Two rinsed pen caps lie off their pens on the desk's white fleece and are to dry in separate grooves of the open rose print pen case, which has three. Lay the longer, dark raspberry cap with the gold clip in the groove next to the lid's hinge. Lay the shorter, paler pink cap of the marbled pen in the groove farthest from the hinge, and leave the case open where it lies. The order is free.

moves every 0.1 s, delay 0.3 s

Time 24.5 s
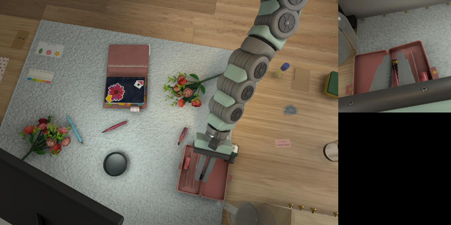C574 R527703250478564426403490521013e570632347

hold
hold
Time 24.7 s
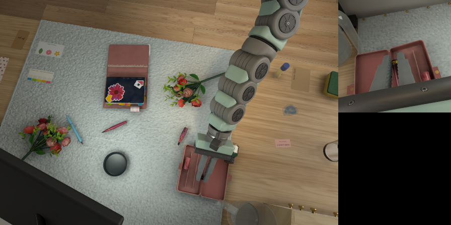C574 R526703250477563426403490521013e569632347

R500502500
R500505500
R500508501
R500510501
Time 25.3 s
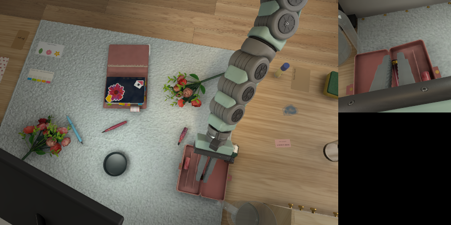C574 R526704250477563426403490521013e569634347

R499509501
R499506500500500500510
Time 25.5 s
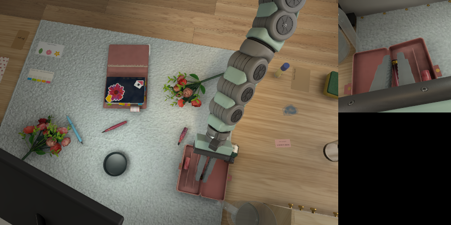C574 R526706250477563426403490521013e568634348

R499503500500500500508
hold
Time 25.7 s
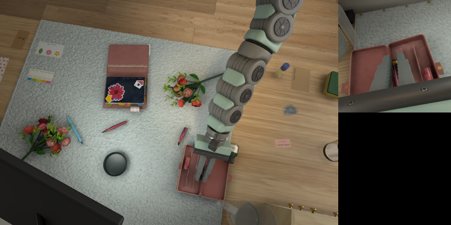C574 R526708250478563426403490521013e567636348

hold
hold
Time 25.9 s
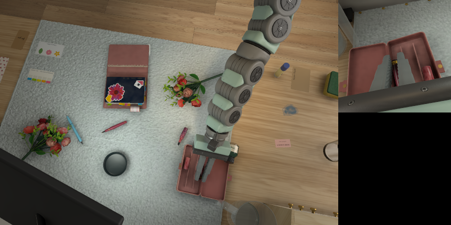C574 R526710250478563426403490521013e566637348

hold
hold
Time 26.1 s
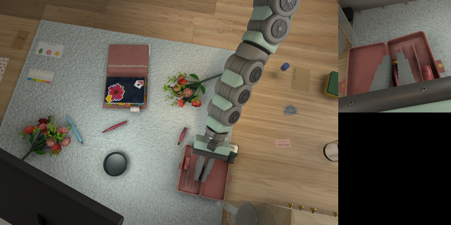C574 R526710250478563426403490521020e566638348

hold
R500496500
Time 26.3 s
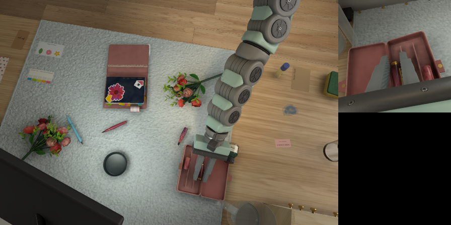C574 R526710250478563426403490521021e566637348

R500491500500500500530
R501483501
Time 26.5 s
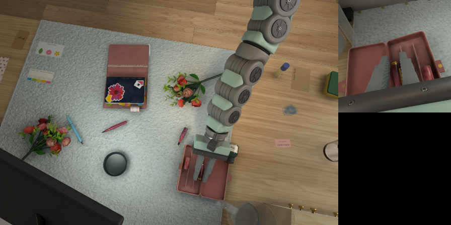C574 R526710250478563426403490521021e566637348

R502476505
R504470512e515482511
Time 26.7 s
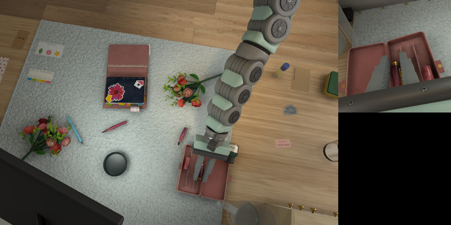C574 R526709250478563426403490521021e567637348

R503469518e516482519
R504472520e513486520
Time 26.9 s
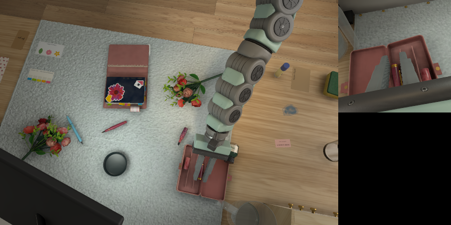C574 R526706250477563426403490521021e568635348

R504477517e510490520
R502485513e506495515
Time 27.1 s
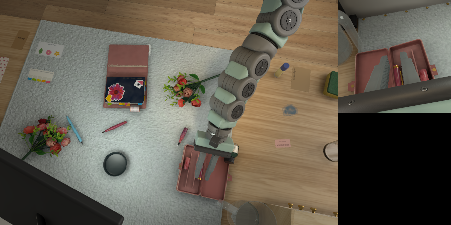C574 R527698254478564426403490521032e573629352

R501491508e503498510
Re502498505
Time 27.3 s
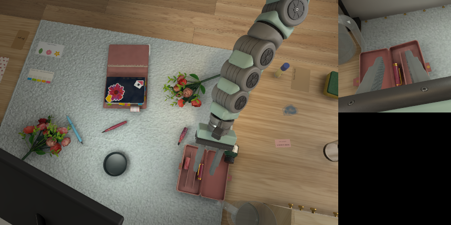C574 R527692258478564426403490521050e575627356

R501499500
hold
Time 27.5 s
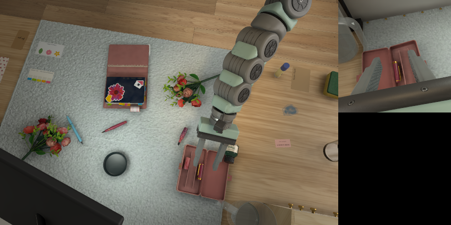C574 R528690261478564426403490521051e575626359

hold
hold
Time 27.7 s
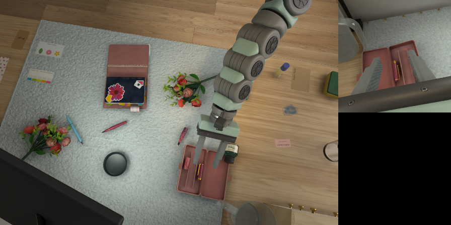C574 R528689261478564426403490521051e576626359

hold
hold
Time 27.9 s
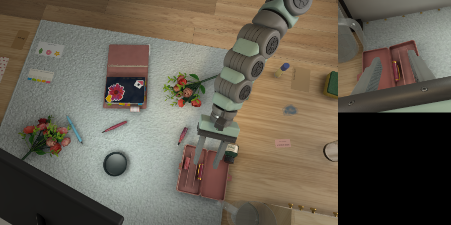C574 R528689261478564426403490521051e576626359

hold
hold
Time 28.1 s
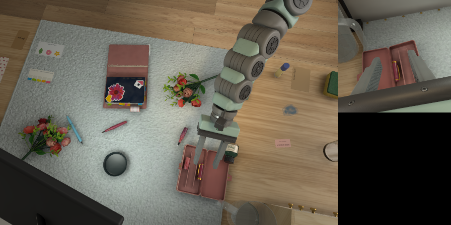C574 R528689261478563426403490521051e576626359

hold
hold
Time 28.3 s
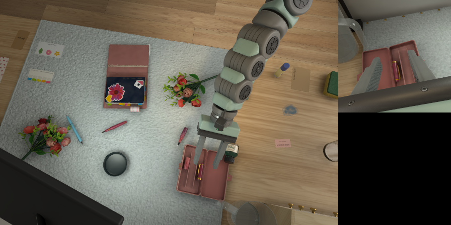C574 R528689261478563426403490521051e576626359

hold
hold
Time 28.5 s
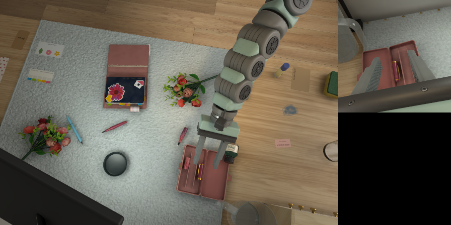C574 R528689261478563426403490521051e576626359

done
